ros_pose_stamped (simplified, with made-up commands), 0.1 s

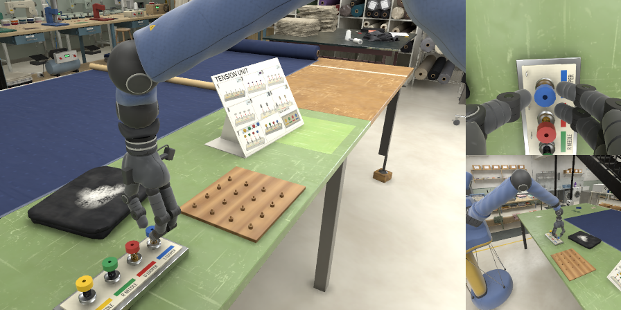R 759 -554 936, 0 0 -100, -96 29 0, 30, tips 0 -27 177, 15 25 178, -15 25 178. Base. Camera 358 16 1422, 31 -85 -43, -94 -35 0
pose: {position: {x: 0.7588, y: -0.5539, z: 0.9358}, orientation: {x: 0.597, y: -0.802, z: 0.000, w: 0.001}}
gripper: {position: 0.0296}
thumb: {thumb_x: 0.0000, thumb_y: -0.0267, thumb_z: 0.1768}
index: {index_x: 0.0152, index_y: 0.0253, index_z: 0.1775}
middle: {middle_x: -0.0152, middle_y: 0.0255, middle_z: 0.1778}
base: {forward: 0.0000, left: 0.0000, turn_left: 0.000}

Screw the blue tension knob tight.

pose: {position: {x: 0.7592, y: -0.5530, z: 0.9359}, orientation: {x: 0.762, y: -0.647, z: -0.001, w: 0.001}}
gripper: {position: 0.0293}
thumb: {thumb_x: 0.0000, thumb_y: -0.0265, thumb_z: 0.1768}
index: {index_x: 0.0152, index_y: 0.0254, index_z: 0.1775}
middle: {middle_x: -0.0152, middle_y: 0.0256, middle_z: 0.1777}
